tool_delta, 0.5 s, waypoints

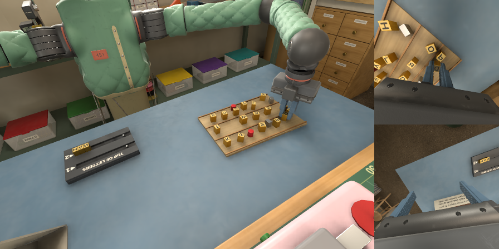R -590 168 295, 0 100 0, 93 0 36, 110. L 278 411 484, 0 100 0, 75 0 -66, 14. Camera 442, -6 66 75, 100 8 0

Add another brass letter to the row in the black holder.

R500500500500500500500 L493493461500500504494
